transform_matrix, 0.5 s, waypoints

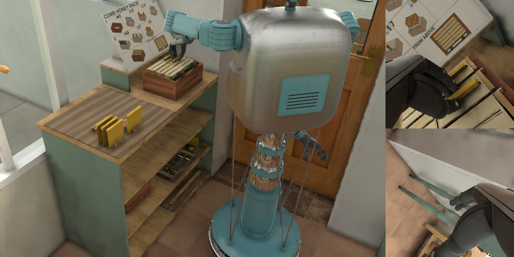R 60 -292 611, -85 -6 -52, 23 -93 -27, 96, tips 15 -12 123, 21 106 124, 4 106 125. L 629 280 935, 6 3 -100, -70 -71 -6, 8, tips 14 -36 124, 24 -58 125, 7 -59 125. Base. Camera -1199 667 1822, 79 -21 -58, -24 -97 3
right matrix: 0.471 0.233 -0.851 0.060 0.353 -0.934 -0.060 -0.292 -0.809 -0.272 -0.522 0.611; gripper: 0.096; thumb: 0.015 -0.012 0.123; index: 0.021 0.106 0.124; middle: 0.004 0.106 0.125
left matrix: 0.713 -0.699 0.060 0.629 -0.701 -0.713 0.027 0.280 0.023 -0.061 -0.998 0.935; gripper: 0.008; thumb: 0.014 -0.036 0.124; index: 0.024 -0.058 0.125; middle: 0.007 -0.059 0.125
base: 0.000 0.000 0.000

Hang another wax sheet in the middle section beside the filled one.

right matrix: 0.470 0.233 -0.851 0.060 0.353 -0.934 -0.060 -0.292 -0.809 -0.272 -0.521 0.611
left matrix: 0.712 -0.699 0.060 0.628 -0.701 -0.712 0.027 0.280 0.024 -0.061 -0.998 0.935; gripper: 0.015; thumb: 0.014 -0.032 0.124; index: 0.024 -0.062 0.125; middle: 0.007 -0.063 0.125
